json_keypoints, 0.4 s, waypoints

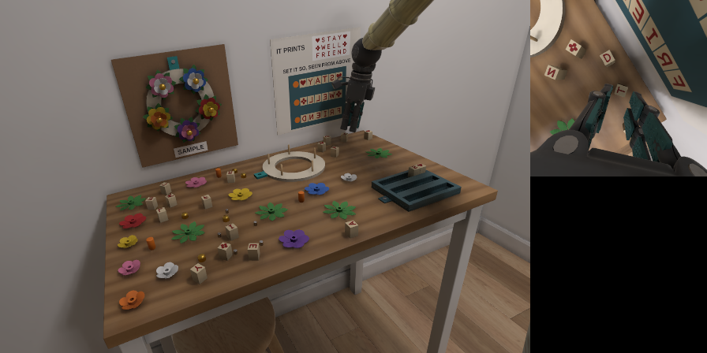R 898 -398 847, 14 10 -98, 51 -86 -1, 31. Base. Camera 123 391 1235, 77 -44 -46, -53 -84 -9
{"arm": {"points": [880.5, -409.4, 964.8, 884.7, -375.7, 846.9, 910.8, -419.6, 846.4]}, "base": [0.0, 0.0, 0.000]}

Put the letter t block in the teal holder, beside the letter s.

{"arm": {"points": [880.2, -408.4, 932.3, 885.5, -375.7, 814.2, 910.6, -420.3, 814.1]}}
